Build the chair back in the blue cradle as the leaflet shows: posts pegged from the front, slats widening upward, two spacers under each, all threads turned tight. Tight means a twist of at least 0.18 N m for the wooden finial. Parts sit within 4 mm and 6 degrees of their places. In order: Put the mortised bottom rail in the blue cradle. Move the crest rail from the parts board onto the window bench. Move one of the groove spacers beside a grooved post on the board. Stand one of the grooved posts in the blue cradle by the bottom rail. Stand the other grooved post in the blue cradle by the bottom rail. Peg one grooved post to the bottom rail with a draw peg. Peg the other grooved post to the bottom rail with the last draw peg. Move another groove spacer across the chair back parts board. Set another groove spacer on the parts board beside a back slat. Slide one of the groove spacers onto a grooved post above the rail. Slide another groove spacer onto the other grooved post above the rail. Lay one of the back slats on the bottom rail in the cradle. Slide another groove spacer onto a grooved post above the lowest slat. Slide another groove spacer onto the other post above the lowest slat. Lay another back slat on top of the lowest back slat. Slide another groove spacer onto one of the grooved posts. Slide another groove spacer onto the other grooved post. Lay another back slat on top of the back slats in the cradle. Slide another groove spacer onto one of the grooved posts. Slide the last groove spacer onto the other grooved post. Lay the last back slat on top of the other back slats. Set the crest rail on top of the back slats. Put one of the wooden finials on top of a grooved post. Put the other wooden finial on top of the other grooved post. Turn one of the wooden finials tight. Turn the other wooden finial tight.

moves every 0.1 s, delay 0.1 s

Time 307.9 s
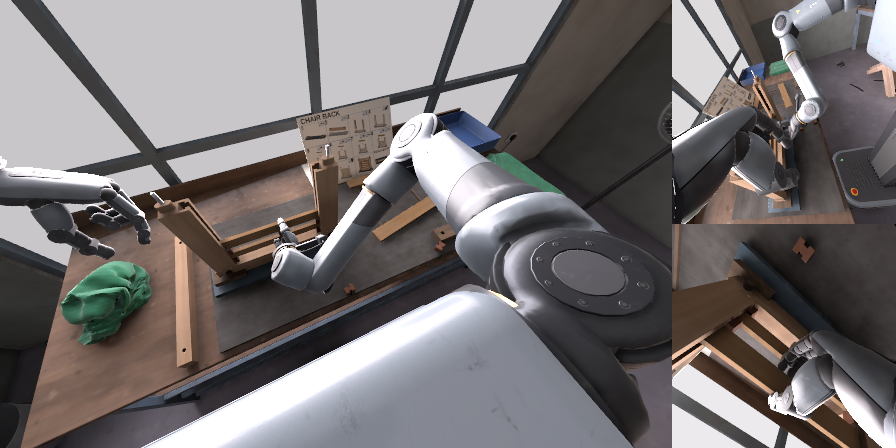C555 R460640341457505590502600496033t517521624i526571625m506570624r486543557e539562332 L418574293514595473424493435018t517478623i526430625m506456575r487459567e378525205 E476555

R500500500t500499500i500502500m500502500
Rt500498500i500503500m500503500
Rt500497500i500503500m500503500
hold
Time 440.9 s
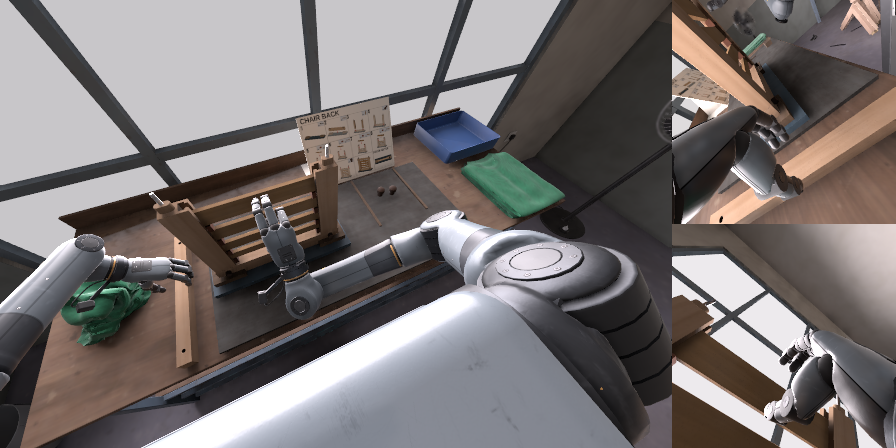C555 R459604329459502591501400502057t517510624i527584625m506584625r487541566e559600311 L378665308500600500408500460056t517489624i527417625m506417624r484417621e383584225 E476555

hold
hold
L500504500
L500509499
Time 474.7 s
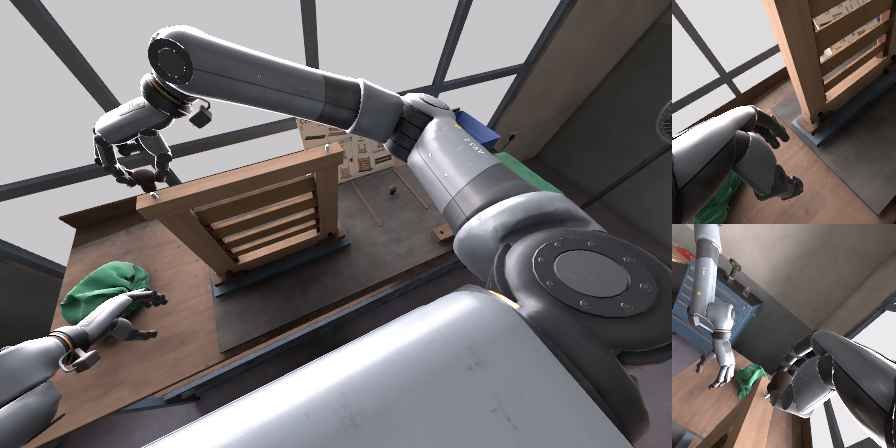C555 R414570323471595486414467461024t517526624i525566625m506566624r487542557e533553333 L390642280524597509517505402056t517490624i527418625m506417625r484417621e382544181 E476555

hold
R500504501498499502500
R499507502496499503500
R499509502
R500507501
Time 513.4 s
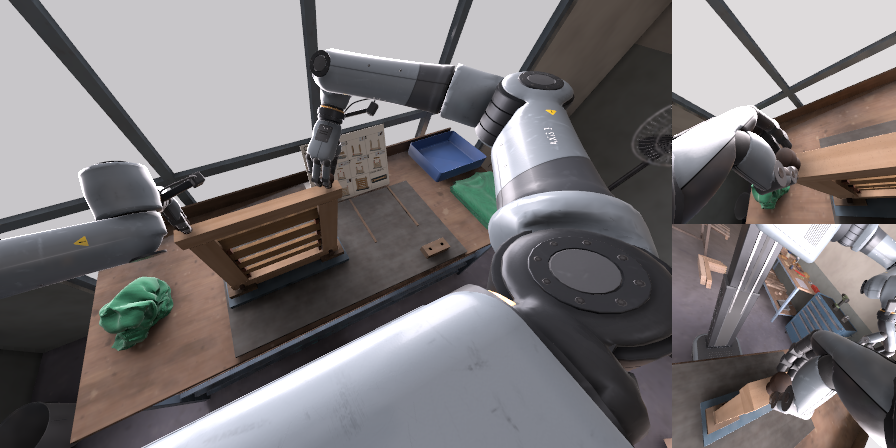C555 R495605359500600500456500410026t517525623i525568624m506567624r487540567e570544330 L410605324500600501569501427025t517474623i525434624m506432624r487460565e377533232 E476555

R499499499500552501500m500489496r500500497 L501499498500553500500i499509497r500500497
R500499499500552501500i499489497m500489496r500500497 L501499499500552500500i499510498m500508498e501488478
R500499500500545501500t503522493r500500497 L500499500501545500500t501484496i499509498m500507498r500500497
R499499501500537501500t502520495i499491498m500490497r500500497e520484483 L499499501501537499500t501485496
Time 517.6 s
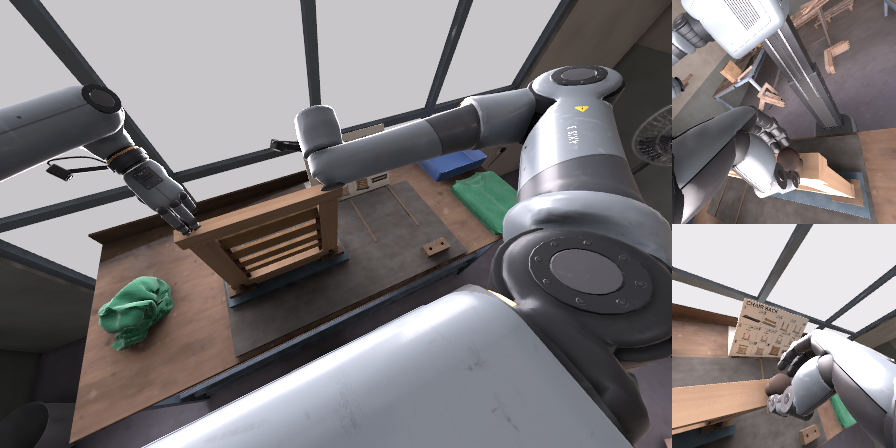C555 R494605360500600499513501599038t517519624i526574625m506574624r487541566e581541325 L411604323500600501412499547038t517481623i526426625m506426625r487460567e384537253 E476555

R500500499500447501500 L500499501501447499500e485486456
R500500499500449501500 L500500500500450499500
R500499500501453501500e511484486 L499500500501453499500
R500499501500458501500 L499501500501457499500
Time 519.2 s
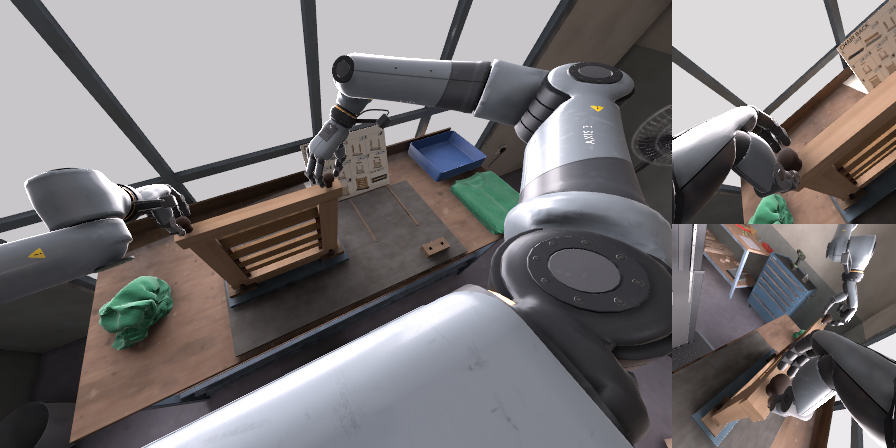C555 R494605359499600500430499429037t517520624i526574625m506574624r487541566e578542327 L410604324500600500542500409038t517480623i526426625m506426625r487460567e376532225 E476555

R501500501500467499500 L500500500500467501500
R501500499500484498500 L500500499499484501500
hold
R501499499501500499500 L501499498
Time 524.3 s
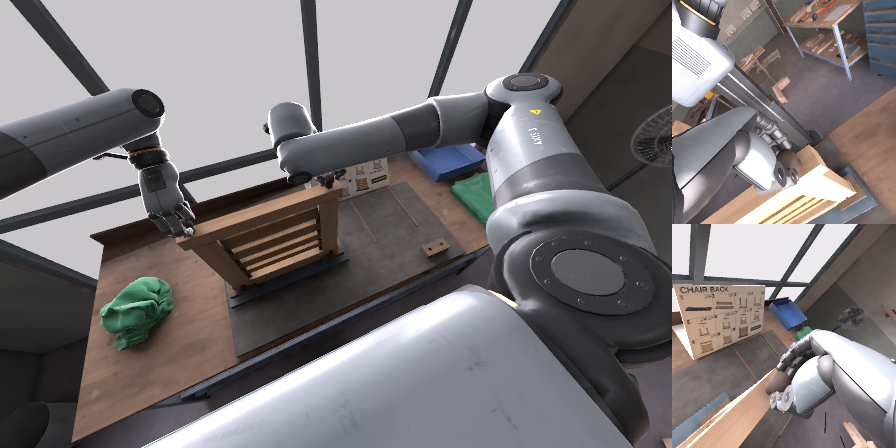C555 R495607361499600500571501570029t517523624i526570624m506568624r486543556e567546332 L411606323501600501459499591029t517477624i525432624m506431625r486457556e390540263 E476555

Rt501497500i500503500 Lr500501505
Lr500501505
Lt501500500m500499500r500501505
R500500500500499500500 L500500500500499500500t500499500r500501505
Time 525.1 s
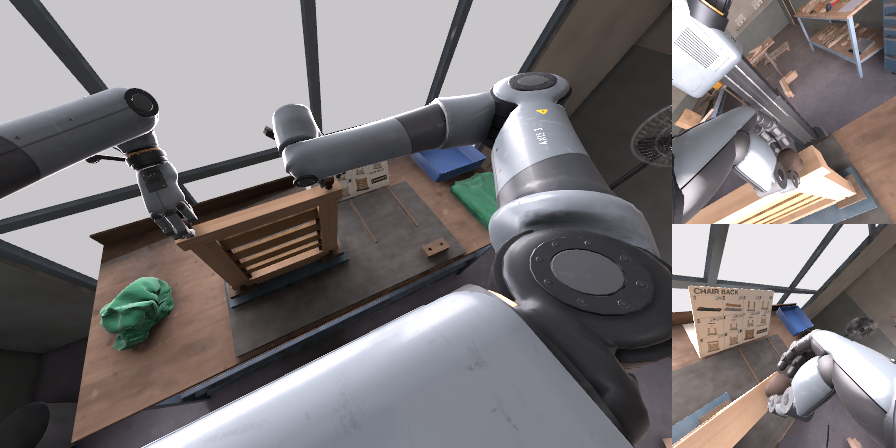C555 R495607361499600500560501580037t517519623i526573624m506572624r486543556e570545330 L411606323500600501447499585038t517481624i526426625m506426625r487459565e389540261 E476555

R500499498500448500500 L501499499500448499500
R500499498500447500500e542486475 L500499499500447500500
R500500498501446501500r500500501 L500499500500446500500
R500500499500447501500m500501500r500499505 L500499501501447499500e485486456
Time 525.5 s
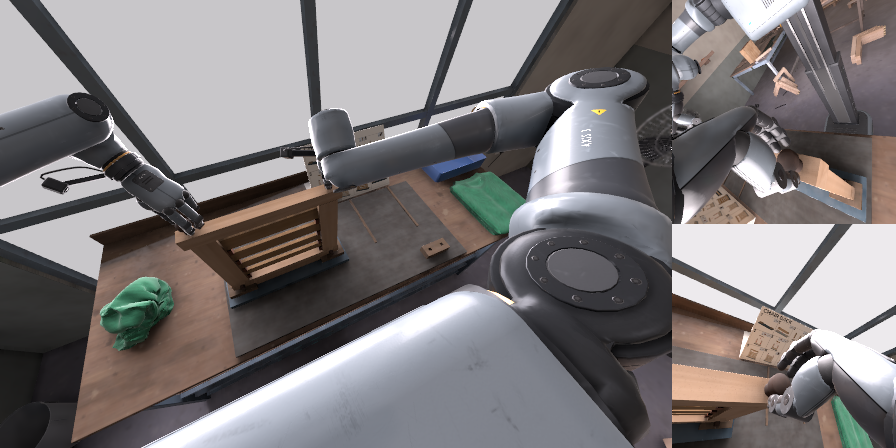C555 R494606360500600499491501600036t517519623i526573624m506572624r486543556e586540322 L411606323499600501404499527038t517481624i526426625m506426625r487460567e381538249 E476555

R500500499500450501500r500497506 L499500501501450499500
R500499500500454501500m500502501r500498507e511484487 L499499501501454499500
R500500501500458501500i500501500r500499505 L499500500501458500500
R500499501500462501500r500500504 L499500500501461500500e500482475
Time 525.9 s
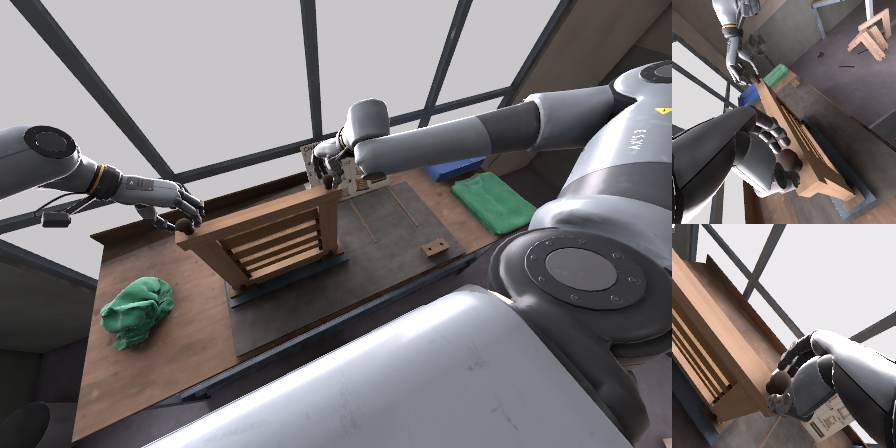C555 R494607359501600499426501567037t517520623i526573624m506573624r487540562e595535315 L411606324499600500411500455038t517481624i526426625m506426625r487460567e376532232 E476555

R500499501499464501500 L500500501501464500500
R500499501500466500500 L500499501501466500500
R499499500500467500500e491508510 L501500500501468500500
R499500499500468500500 L501500500501469500500
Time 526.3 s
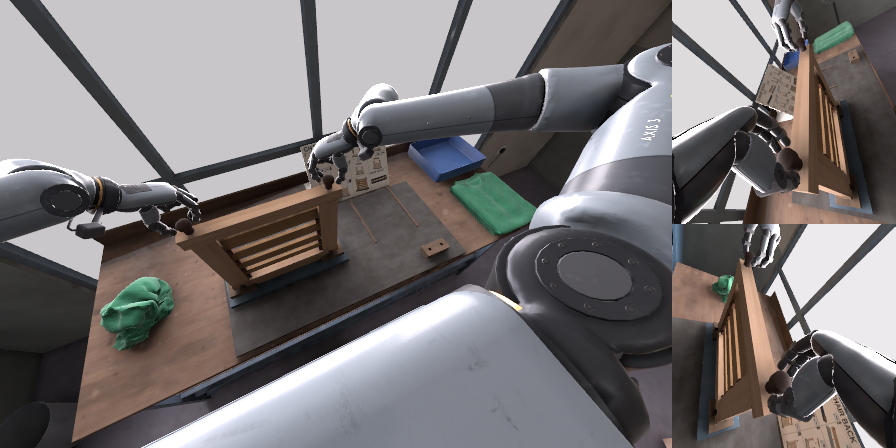C555 R494607360500600500402500520038t517520623i526574624m506574625r487540566e593532316 L410606324499600500447499415038t517481624i526426625m506426625r487460567e377526223 E476555

R499500499499467500500 L501500500501468500500e496514490
R500500499500462500500 L501500500501463500500e494527494
R500500499500457500500 L499500500501457499500
R500500499500453499500 L499499501501452499500
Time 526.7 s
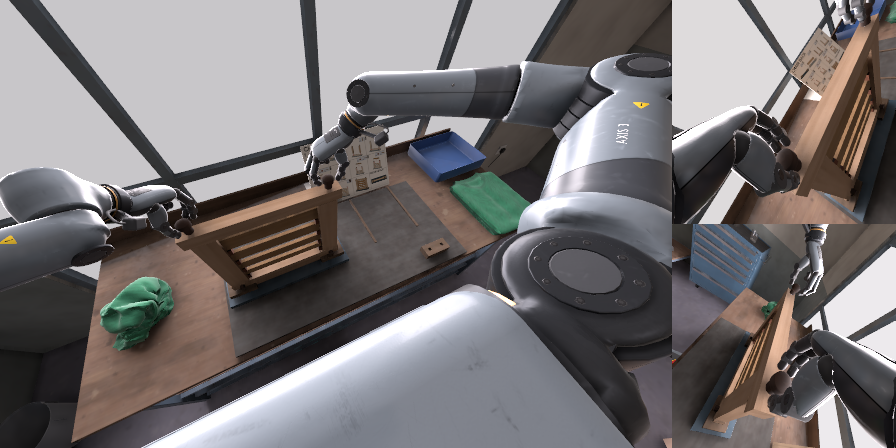C555 R494607360499600500405499469038t517520623i526574624m506574625r487540566e587537321 L410606324499600500494500400038t517481624i526426625m506426625r487460567e375531220 E476555

R501500500500450499500 L500499501500449500500
R501501501500451499500 L500500501500452500500
R501501501500457499500 L500500500500458501500
R501500500500473498500e475504510 L500500499499473501500
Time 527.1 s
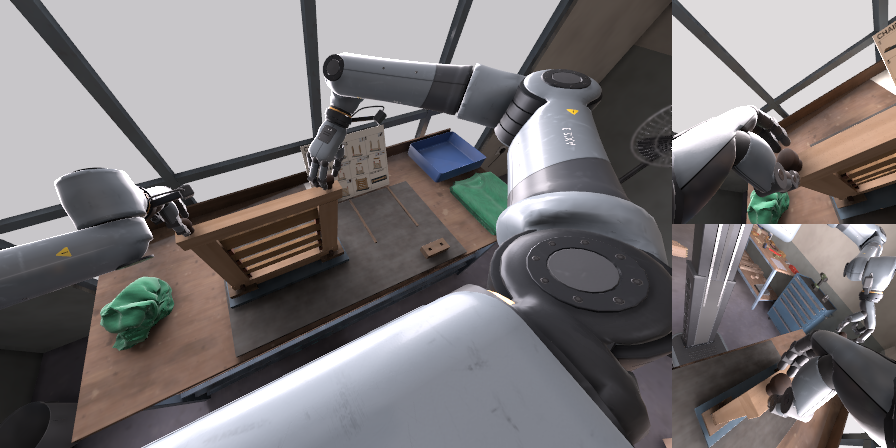C555 R495607359498600500448499415038t517520623i526574624m506574625r487540566e573544329 L410605324501600501561500421038t517481624i526426625m506426625r487460567e375537229 E476555

R501500499500489498500 L501500499499489501500
hold
L501500498500500500500
hold
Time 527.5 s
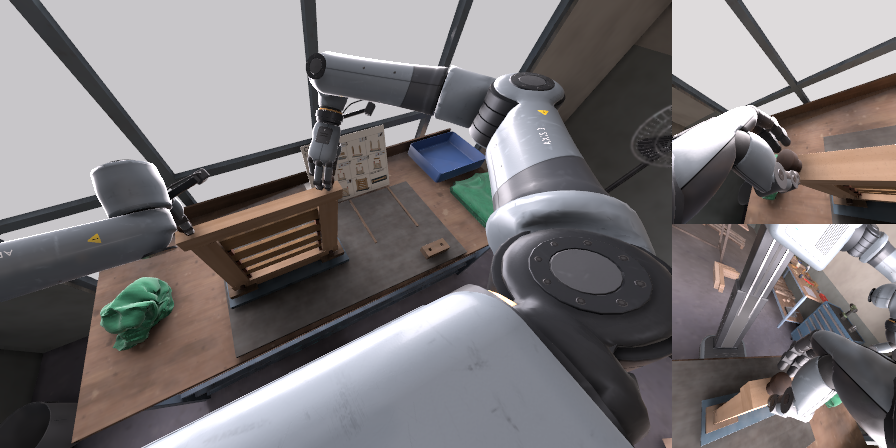C555 R495607359499600499470499405038t517520623i526574624m506574625r487540566e567546331 L410606324500600501579500438038t517481624i526426625m506426625r487460567e377539235 E476555

R500500501
hold
hold
L500500500
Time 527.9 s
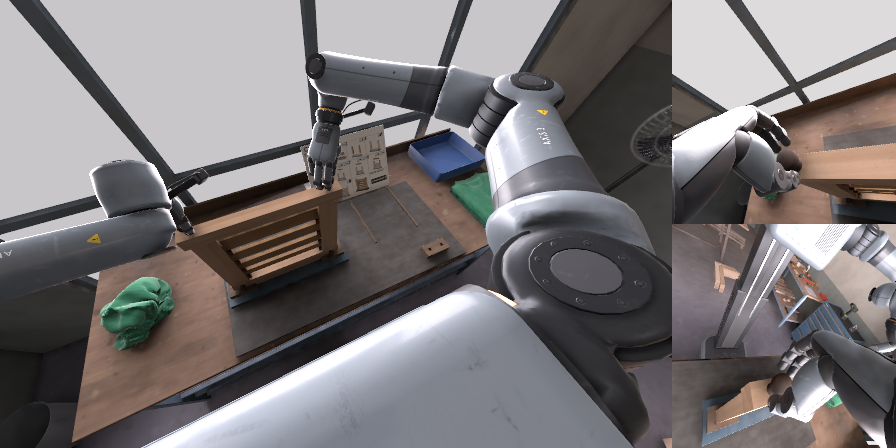C555 R495607360500600499470499405038t517520623i526574624m506574625r487540566e566546331 L410606324500600501579500438038t517481624i526426625m506426625r487460567e376539235 E476555

hold
hold
hold
hold
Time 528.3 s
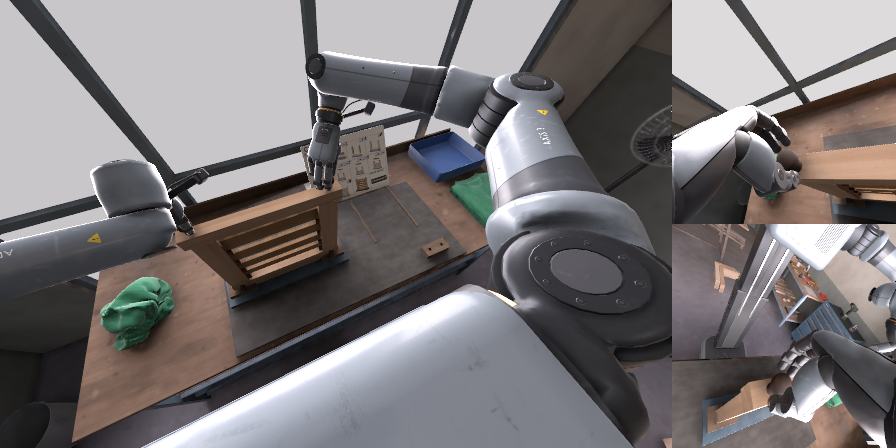C555 R495607360500600499470499405038t517520623i526574624m506574625r487540566e566546332 L410606324500600501579500438038t517481624i526426625m506426625r487460567e376539236 E476555

Rt499504500i500496500m500495500 Lt500495500i500504500m500505500
R499500500 L500501500
Ri500496500m500495500 Lt500495500i500504500m500505500
R500499500500501500500t500503500i500496500m500496500 L501500500500501500500t500501500i500504500m500505500
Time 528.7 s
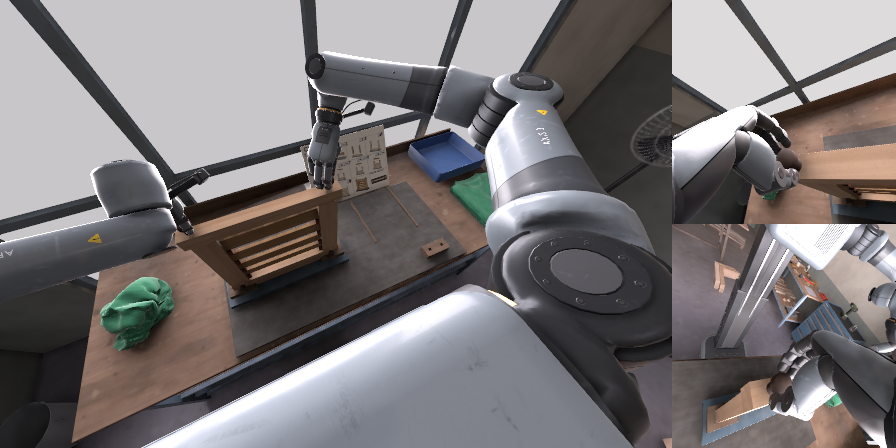C555 R495607360500600499470499405031t517523623i526571624m506570625r487540566e566546331 L410606324500600501579500438031t517477624i526430625m506430625r487460567e376539235 E476555

R500499500500509500500t500500501i500496500m500497500 L500500500500509500500t501497499i500501500m500502499
R499500500500520500500t501506499m500497499 L500500500500520500500t501487497i500505499m500505498r500500498
R500500500501535500500t502518496i500493498m500492497r500500497e529492489 L500500499500535500500t502477494i499508498m500508497r500500497
R500500499501547500500t503527491i499489496m500489495 L501499499500547500500t502476493i499510497m500510496
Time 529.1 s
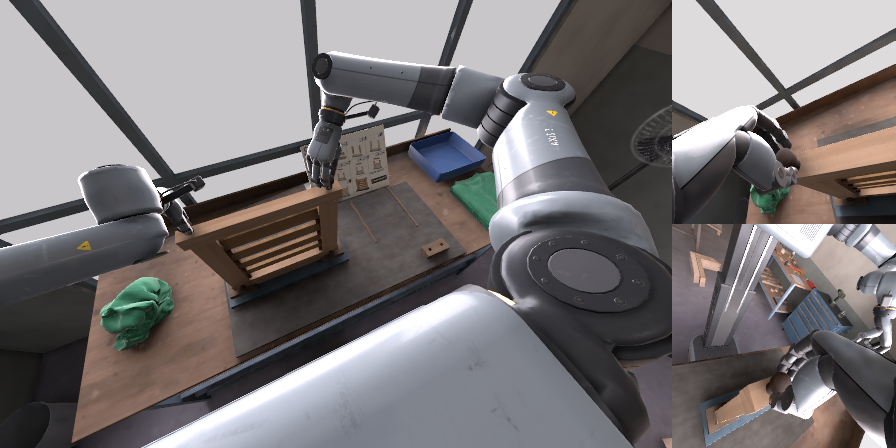C555 R494607360500600500451500413026t517524623i525567625m506566624r487540566e570545330 L410606324500600500564500423025t517474623i525433624m506433624r487460566e376538232 E476555

R500499499500552501500t502522493i499490497m500491496r500500497 L501499499500553500500t501477493i499511497m500513495r500500497
R500499500500552501500t502521494i499488497m500490497r500500497e537482477 L501499499501552500500t501479494m500513496r500500497e501484478
R500499500500546501500t502519494i499489497r500500497 L500499500501545500500t501481494i499509497m500512496
R499499501500539501500t503517496i499490498m500491498 L499499502501539499500t501482495i499508498m500510497r500500497
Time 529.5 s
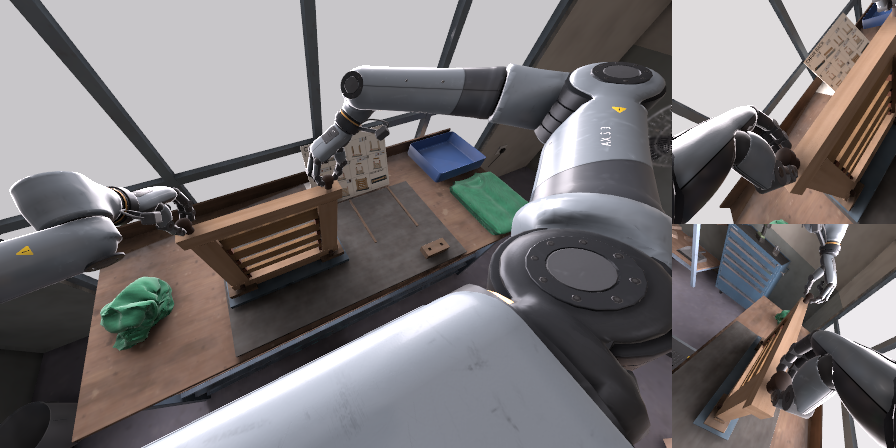C555 R494607360501600500405501469023t516527623i525567624m506566624r487540562e585540323 L410606324499600500495500400023t517473623i525434624m506433624r487460562e375534220 E476555

R499499501500535501500t503513497i499493499m500493498r500500497 L499499502500535499500t500486497i500505499m500507498
R500499501501534501500t502511497i500494499m500494498 L500499501500534500500t500487497m500506498r500499497
R500500501501534501500t502510498i500495499m500496499r500501497 L501499500500534500500t500489497i500504499
R500500500500534500500t501507499i500497499m500498499 L502499500500535500500t500490498m500505498r500499498e498517515
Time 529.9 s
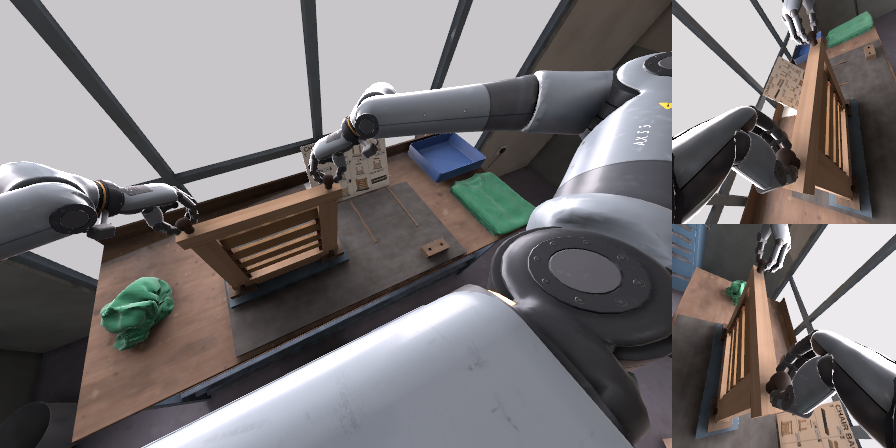C555 R494607360500600499402500521024t517526623i525567625m506565624r487540559e593535316 L410606324499600501446500416024t517473623i525434624m506433625r487459559e376530221 E476555

R500500499500536500500t501505499 L502499501500537500500t500491498i500503499m500506498r500499499e497527517
R500500500500539501500i500498499m500498499r500502499e506517498 L501499501500540499500t500491498r500499499
R499500501500543501500i500497499r500501500 L501500500500543500500m500505498r500499499
R501500502500548500500t501507498 L502499500500547500500i500502500r500499499
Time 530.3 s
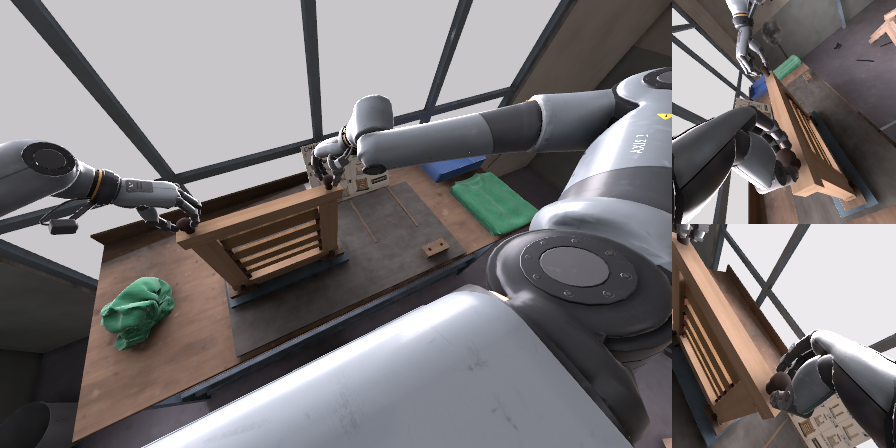C555 R494607360500600499428501569025t516525623i525567624m506566624r487542557e596537314 L411606324500600502409501458024t517474624i525434624m506433624r487458557e375539229 E476555

R501500501501551500500t502509498i500496499m500497499 L502499500499551500500e512514543
R500500501501553500500t502511498i500495499m500496499 L502500501499554501500
R500500501500554500500t502513497i500494498m500495498r500501499 L502500500499554501500e520504547
R501500501499554500500i499494499e456511527 L502500500499554501500
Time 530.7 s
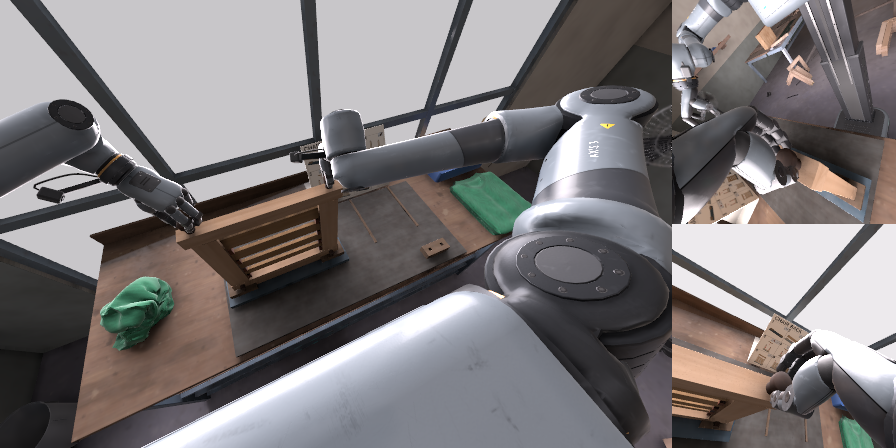C555 R495607360498600499495500600024t516526623i525567624m506566625r487542557e589545321 L411606324500600502405500531024t518475624i525434624m506434624r486457556e380544246 E476555

R501500501500552499500 L501499500499552501500t499491498m500504499
R501500500500547498500e459501518 L502499500499547501500e519499528
R501500499499537498500e466491513 L501499499499538501500e515490519
R501499499499521499500t503511498 L501499499500521502500
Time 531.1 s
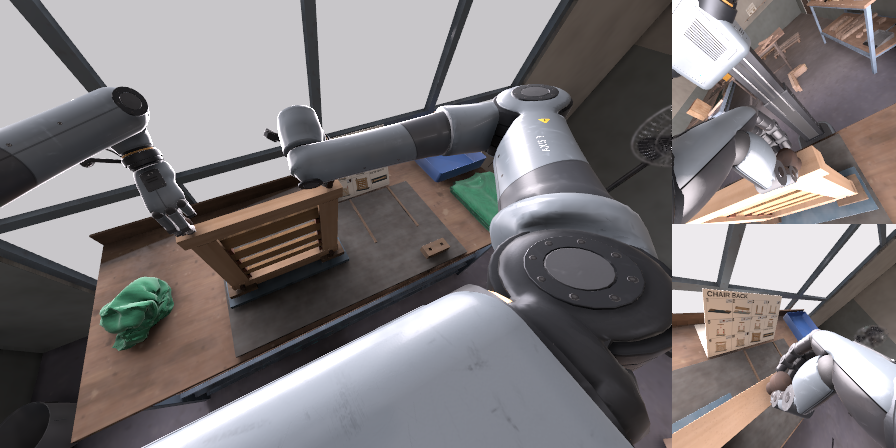C555 R495606361498600500562501578024t516526623i525567625m506566624r486543556e572549330 L411606323502600502449499586024t518474624i525433624m506434624r486457556e388544260 E476555

Rt503510498i500495499m500496499 L501500499500507502500t499492498
Lm500504499
Rt502509498 Lt499492498
R501500500i500496499m500497499
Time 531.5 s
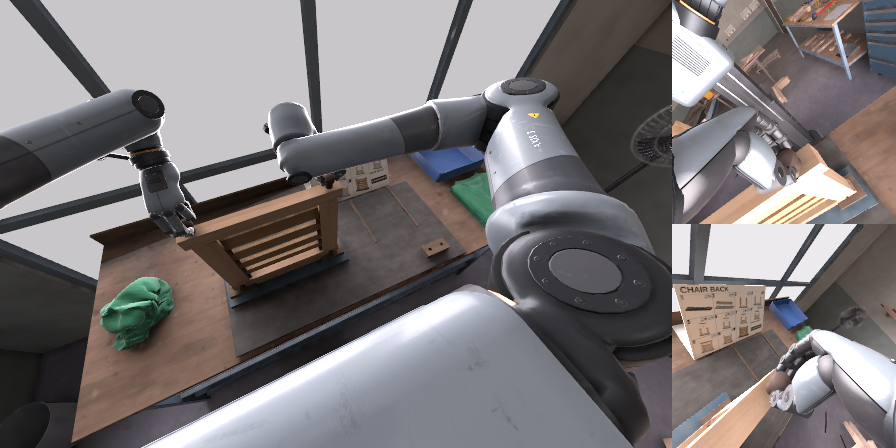C555 R495607361499600500571501570024t517525623i525567625m506565624r486543556e567547332 L411606323501600502459499591025t517474623i525433624m506434624r486457556e390543263 E476555

Rt501508498
L501499500
hold
Rt501509498
Rt501510498
hold
Rt501509498 Lt500493498
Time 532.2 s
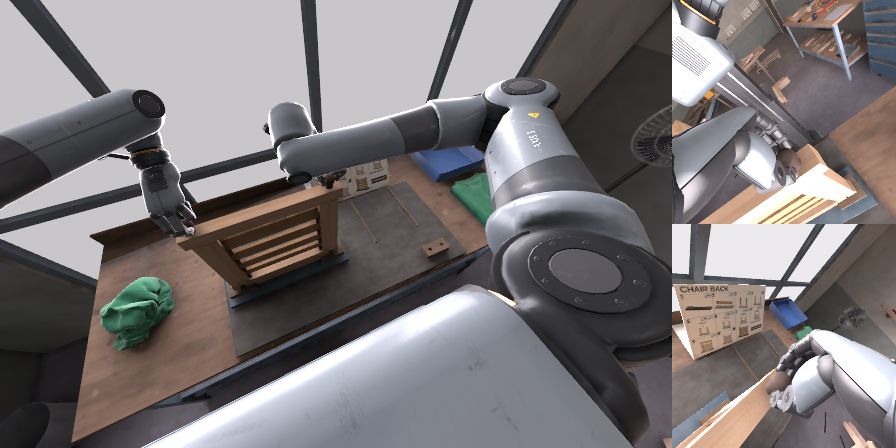C555 R495607361499600500571501570025t517525623i525567625m506565624r486543556e567547331 L411606323501600501459499591025t517475623i525433624m506433625r486457556e390543262 E476555

Rt501504500i500498500m500499500 Lt500497499i500501499m500502499
Rt500499500i500501500m500501500 Lt500501500i500499500m500499500
Rt500499500
Rt500498500i500502500m500502500 Lt500501500i500498500m500498500
Rt500498500i500503500m500503500 Lt500502500i500498500m500497500
Rt500497500i500504500m500504500 Lt500504500i500496500m500496500
Rt500496500i500505500m500506500r500498504 Lt500505500i500495500m500495500r500502504
Rt501496500m500505500r500497506 Lm500496500r500501505
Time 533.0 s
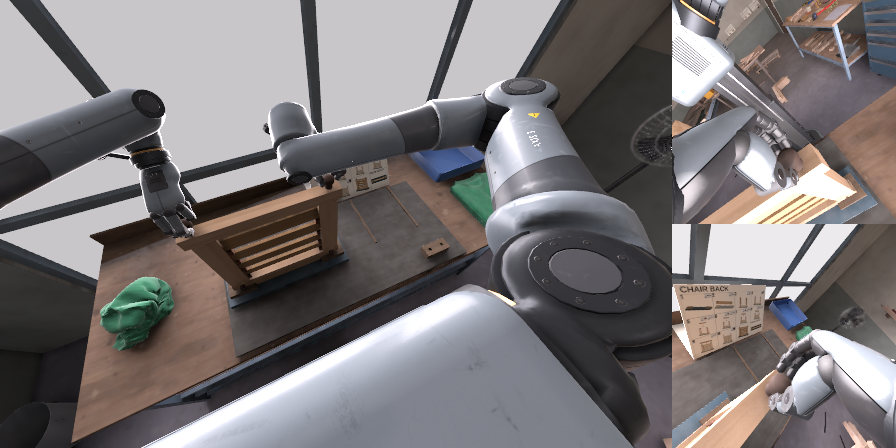C555 R495607361499600499571501570032t516521624i526570625m506569625r486543556e567547331 L411606323500600502459499591032t517478623i526430624m506430625r486457556e390543262 E476555

Rt501498500r500498507 Lt500501500r500501505
Rt500501500r500499506 Lr500501506
R500500500500493500500r500500504 L500500499500493500500r500501505
R500500500500483500500r500500503 L500500500500483500500r500501504
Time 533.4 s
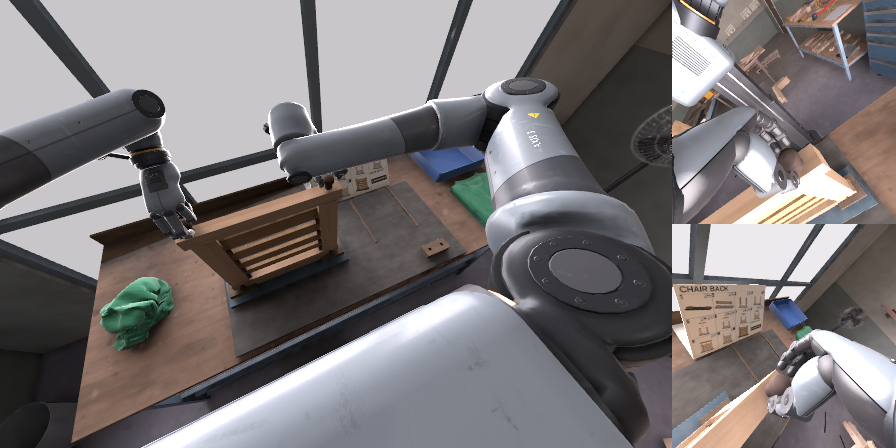C555 R495607361499600499571501570039t517518624i526574625m506574625r487540564e567547331 L411606323500600502459499591038t517481623i526426624m506426625r487459562e389543262 E476555

R500499500500470500500e523490492 L500500500500470500500r500500502e491498486
R499499499501457500500 L500499500500457499500
R500499499501449500500 L501499499500449499500e481494469
R500500498500446500500 L501499499500446499500
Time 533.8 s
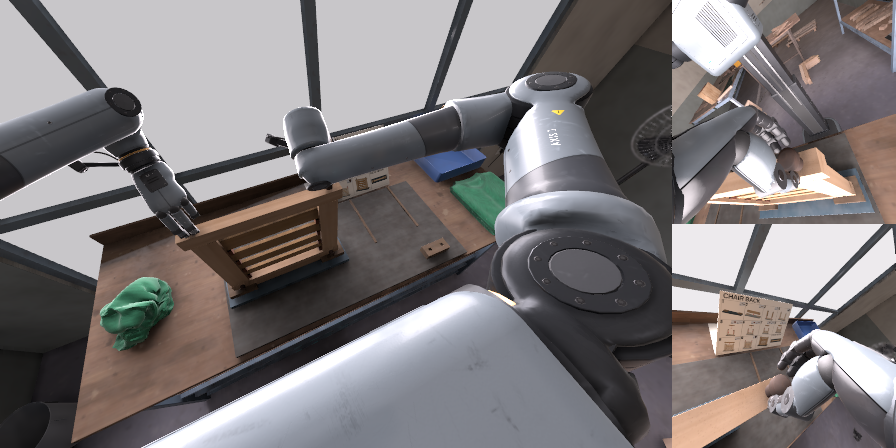C555 R494607361499600499536501593038t517519624i526574625m506574625r487540566e576544328 L411606323500600501425499567038t517481623i526426624m506426625r487460566e386542257 E476555

R500499498500446501500 L500499499500446499500e481490459
R500499499500447501500 L500500500500447499500
R500499500500449501500 L500499501501449499500e488485458
R500499500500453501500e514484485 L500500500501453499500
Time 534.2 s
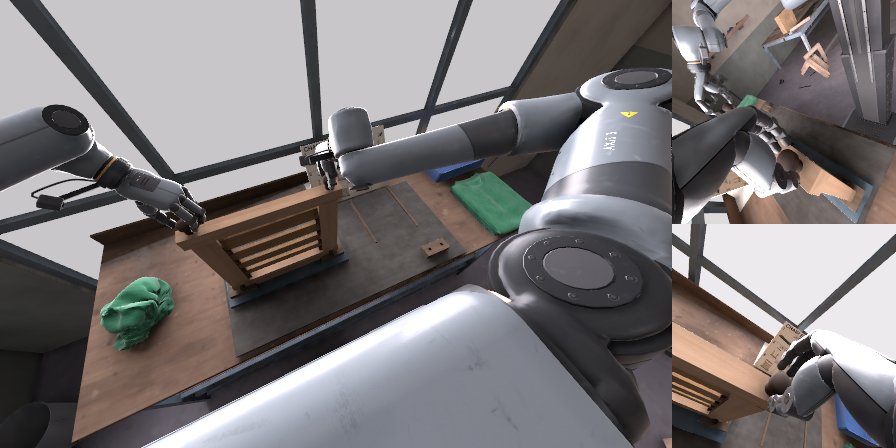C555 R494607360500600499459501591038t517519624i526574625m506574625r487540567e591539318 L411606324499600501400499494038t517481623i526426624m506426625r487460566e378538241 E476555

R500500500500456501500 L499500500501456500500
R500499501500460501500 L499500500500460500500
R500499501500464501500 L499500500501463500500e501484479
R500499501500466501500 L500500501501465500500
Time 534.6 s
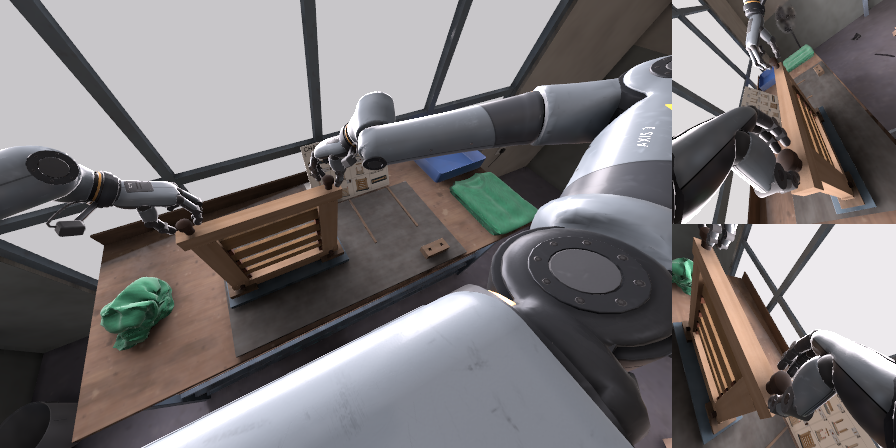C555 R494607360501600499412501547038t517519624i526574625m506574625r487540567e595534314 L410606324499600500425499434038t517481623i526426624m506426625r487460566e376532227 E476555

R500500500500466500500 L501499500501466499500
R499499500500466500500 L502500500501467499500
R499499499499465500500e486516514 L501500500501466500500e497511491
R499500499499461500500 L500501500500462500500e495522495
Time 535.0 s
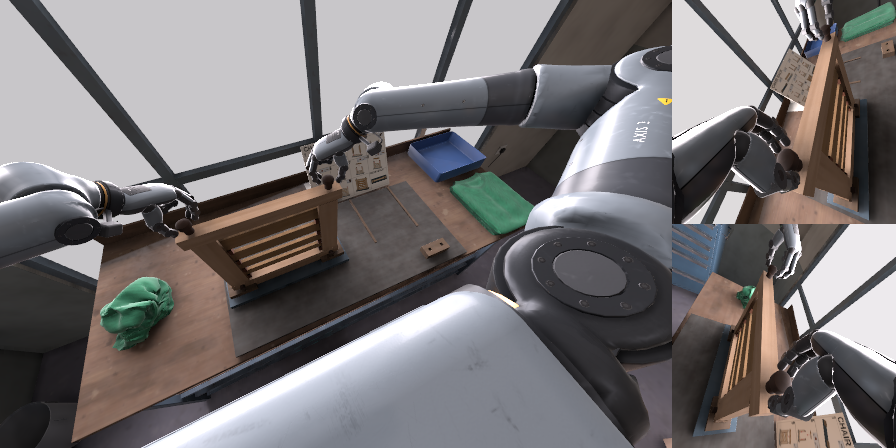C555 R494607360500600500400500499038t517519624i526574625m506574625r487540567e591534318 L410606324500600500467500406038t517481623i526426624m506426625r487460566e376528220 E476555

R500501499500457499500 L499500500501458500500
R500500500500453499500 L500500501501453500500
R501500500500450499500 L500500501501450500500
R501501500500451499500e460511519 L500500501500451500500
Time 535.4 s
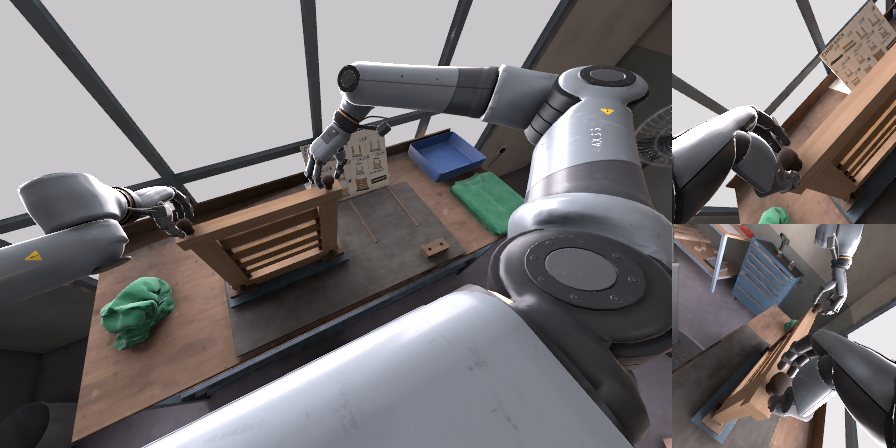C555 R494607360499600500420500441038t517519624i526574625m506574625r487540567e581542326 L410606324500600500527500404038t517481623i526426624m506426625r487460566e375536222 E476555

R501501501500456499500 L500500500500456500500
R501500500500471499500 L500499499500471500500
R501499499500488498500 L500500499499488501500
R502499499500497498500
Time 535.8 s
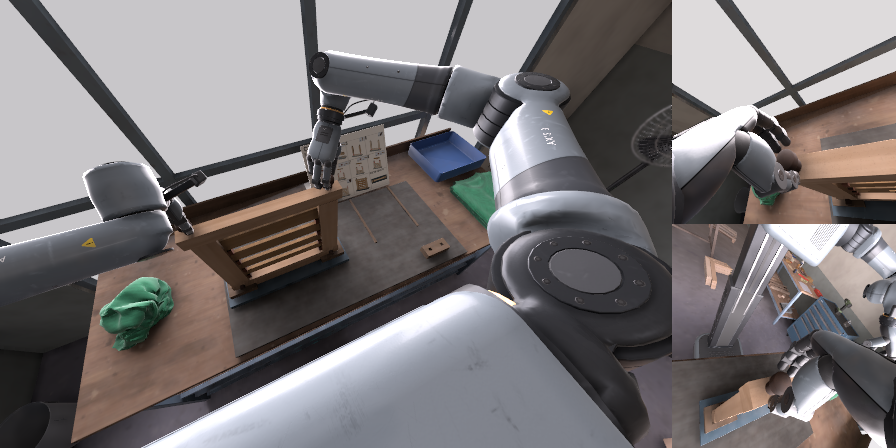C555 R495607359498600499468499405038t517519624i526574625m506574625r487540567e568546331 L410606324501600502577500437038t517481623i526426624m506426625r487460566e376540233 E476555

L502499498
R501500499t500501500i500499500m500499500 Lt500499500m500501500
R500501500t500505500i500495500m500495500 L501501500t500495500i500504500m500505500
L500502500
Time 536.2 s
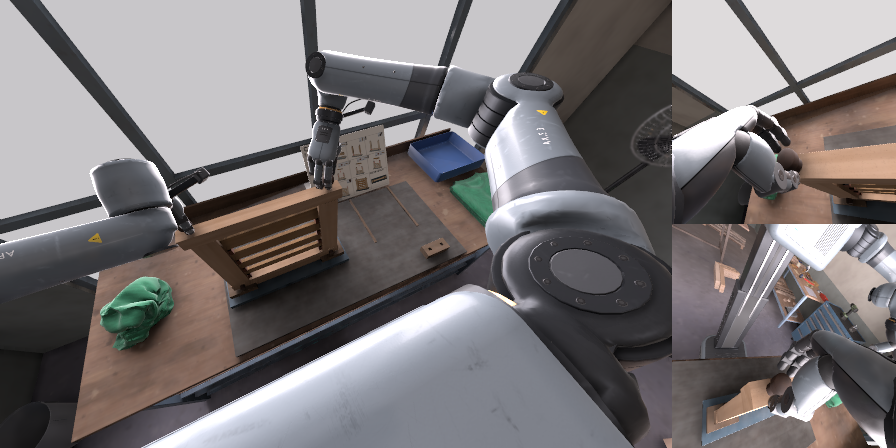C555 R495606360500600499470499405038t517519624i526574625m506574625r487540567e566546332 L410605324500600501579501438038t517481623i526426624m506426625r487460566e376540236 E476555

Rt500505500i499495500m500495500 L500501499t500495500i500504500m500505500
R500500499t500505500i500496500m500496500 Lt500496500i500504500m500504500
R500500498500507500500t500504499m500498499 L500500499500507500500t500499500i500501500m500501500
R500500499500517500500t501512497i500494498m500494498r500500498 L500500499500517500500t501491498i500503499m500504498r500500499
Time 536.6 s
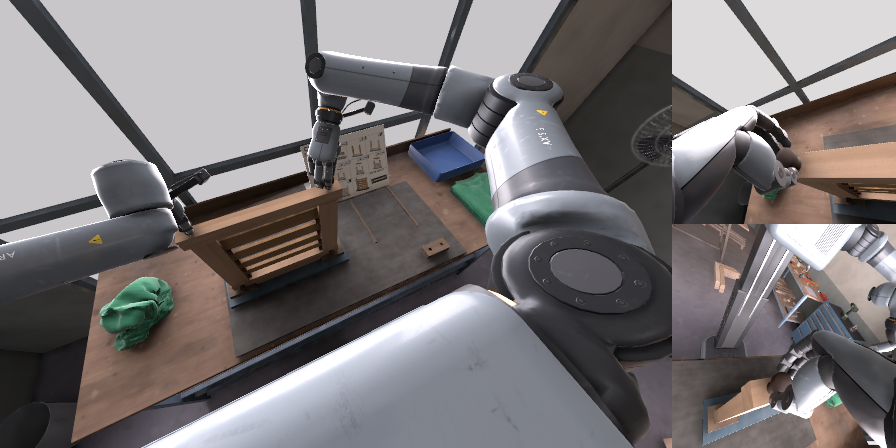C555 R495607360500600499470499405027t517524624i525568625m506568625r487540567e566546331 L411606323500600501579501438028t517476624i526431624m506432625r487460566e376541235 E476555

R500500499500531500500t502520494i499491497m500492496r500500497e525492491 L501500500500530500500t502481494i499508498m500509496r500500497e495491474
R500499500501544500500t503517495m500493497 L501500500500543500500t502476492i499510497m500511495
R500499500501551501500t503517496m500493498r500500497 L501499499500551500500t502478493m500511496r500500497
R500499499500553501500r500500497 L501499499500554499500i499510497m500512496r500500497e500485473
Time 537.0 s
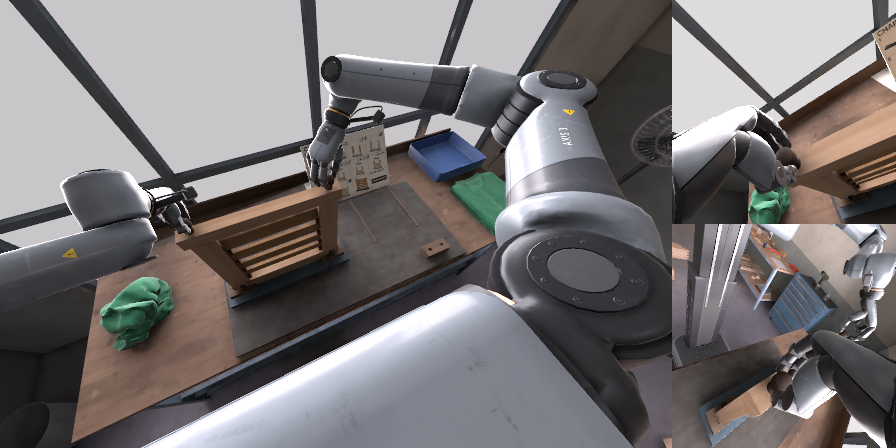C555 R495607359501600500433500426023t516526623i525567624m506566624r487540564e576543327 L411606324499600500547500412024t517473623i525433624m506433624r487460564e375538226 E476555

R499499500500548501500t502516496 L501499500501549499500t501480494i499510498
R499499501500540501500t502515496i499492498r500500497 L500499501501540499500t501481494i499509498m500511496r500500497
R500499502500536501500t502513497i499493499m500494499e518486484 L500499502500535500500t501482495i499508498m500510497r500500497
R500499502501534501500t502512497i500494499m500495499r500501497 L500499502500534500500t501484495i500507498m500509497
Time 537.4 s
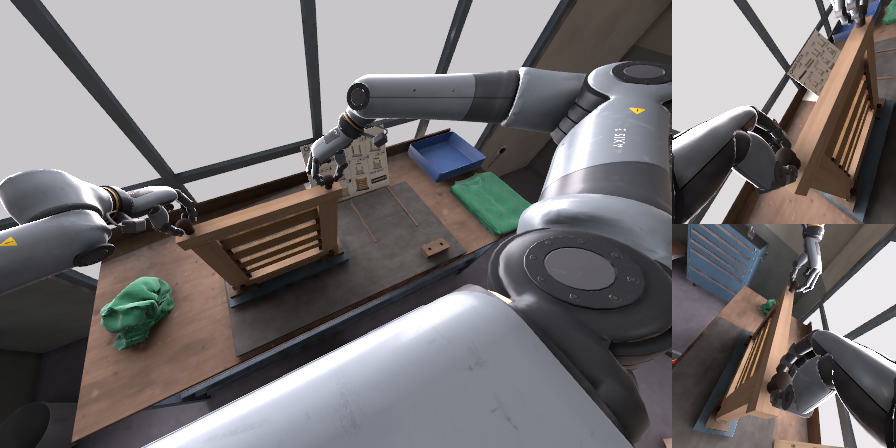C555 R494607360501600499401501486024t517526623i525567624m506566624r487540561e590538320 L411606324499600500478500402023t517473623i525433624m506433624r487460561e375533219 E476555

R500499501501534500500t501511498 L501499500500534500500t501485496i500506498m500508497r500499498
R500500500500534500500t501509498i500495499m500496499r500501498 L502499500500535500500t501487497i500505499m500508498r500499498e499510514
R500500500500535501500t501507499i500496499m500497499r500501498 L502499500500537500500t501488497m500507498
R500500500500538501500 L502499500500539500500t501487497r500499499
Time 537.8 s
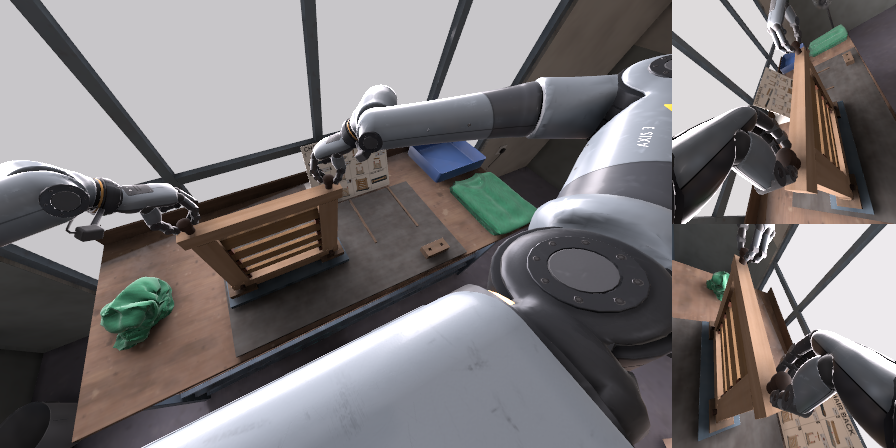C555 R494607360501600499407501536024t517526624i525567625m506566625r487541558e595535315 L411606324499600501434500425024t517474623i525433624m506433624r487459558e375533224 E476555

R500500501500541501500t501506499i500497499m500498499 L502499500500541500500t501487497i500504499
R500500501500546500500r500500501 L502499500499546500500t501488497m500506498r500499499
R501500502500551500500 L502499500499551500500
R501500502501553500500 L502500500499553500500t500488497i500503499m500505498e515512545
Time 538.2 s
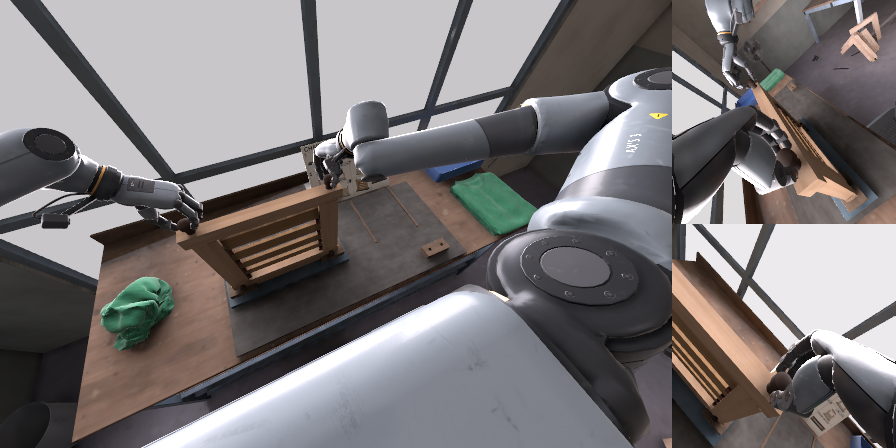C555 R494607360500600499444501583025t516525624i525567624m506567624r487542557e594539316 L411606324500600502403500477025t517474623i525433624m506433624r487458557e376540235 E476555

R501500501501554500500t501508498 L501500500500554501500
R501500501500554500500m500497499e458514526 L501500500500554501500e521503542
R502500501499553499500t502508498i500496499r500501499 L501500499499553502500t500487497i500504499
R502500500499548499500t502509498m500496499 L501499499499549502500t500486497m500506498
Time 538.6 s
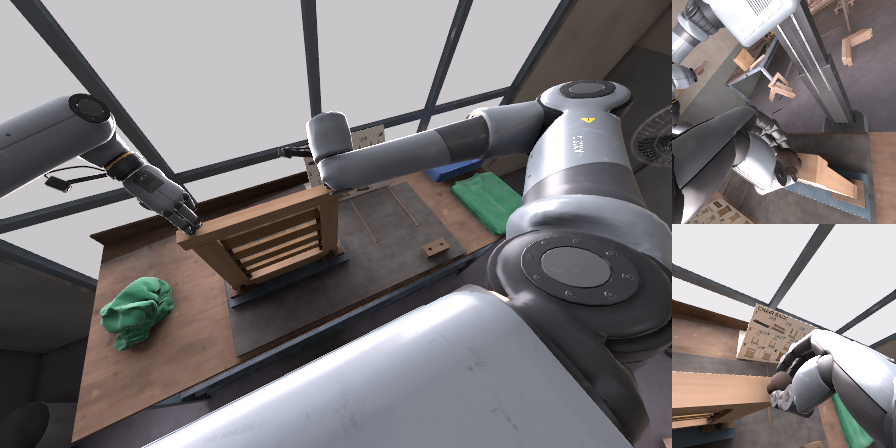C555 R495607360498600500519501598025t516525623i525567624m506567624r487542558e581545325 L411606323501600503415500552025t517474623i525433624m506433624r486458556e383544253 E476555

R501499499500542499500t502511498i500495499e464501514 L501499499499542502500e516496522
R501499499500526498500m500496499 L501499499499526502500i500505499
R501499499499510498500
L501499498500502501500
